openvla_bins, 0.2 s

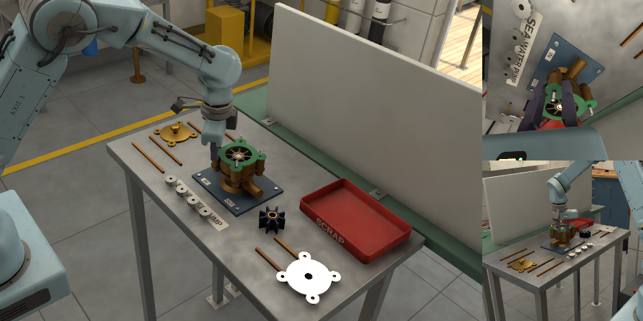R -55 -31 1070, -4 80 60, 11 -60 79, 26. Base. Camera 717, 4 -80 -60

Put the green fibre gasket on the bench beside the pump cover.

128 124 125 128 128 128 75 128 128 128
